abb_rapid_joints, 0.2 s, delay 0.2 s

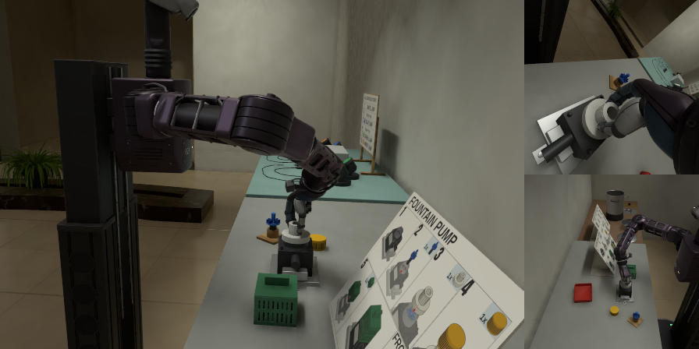R joints 94 43 -115 107 123 -48 -69, 398 -68 120, 1 0 -100, -38 92 -1, 29, tips 15 18 104, 20 60 106, 5 61 104, -8 36 47, -19 35 43. Torso joints 686. Base. Camera 328 -1035 473, -2 97 -23, 100 2 3
MoveAbsJ [93.9,42.9,-115.2,106.9,122.8,-47.5,-68.9], vmax, fine, tool0;
g_MoveTo 29.4;
Set_thumb [14.5,18.4,104.4];
Set_index [19.7,60.0,105.6];
Set_middle [5.2,61.0,104.5];
Set_ring [-8.3,35.8,47.3];
Set_little [-18.5,35.3,42.8];
Set_torso [685.5];
Set_base [0.0,0.0,0.0];

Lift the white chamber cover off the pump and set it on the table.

MoveAbsJ [92.0,27.3,-111.8,91.1,127.8,-80.6,-112.5], vmax, fine, tool0;
g_MoveTo 14.3;
Set_thumb [13.9,40.1,97.6];
Set_index [18.9,48.4,102.8];
Set_middle [5.3,55.5,102.6];
Set_ring [-8.4,35.0,47.7];
Set_little [-18.2,35.1,43.0];
Set_torso [684.1];
Set_base [0.1,0.0,0.0];
